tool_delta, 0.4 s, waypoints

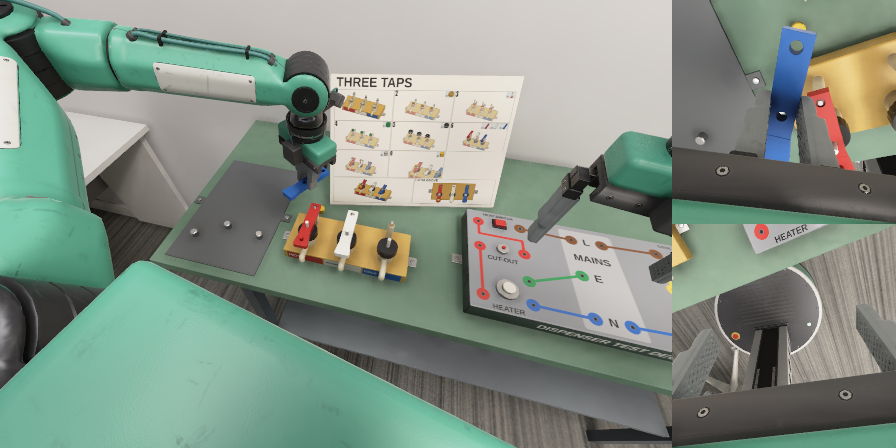R 286 259 167, 0 100 0, 90 0 -43, 110. L -61 414 441, -8 99 7, 70 10 -70, 21. Base. Head 25 52. Camera 547, 0 79 61, 100 0 0

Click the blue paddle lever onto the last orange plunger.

R500501500500500500500 L517665487502494452490 B500500500
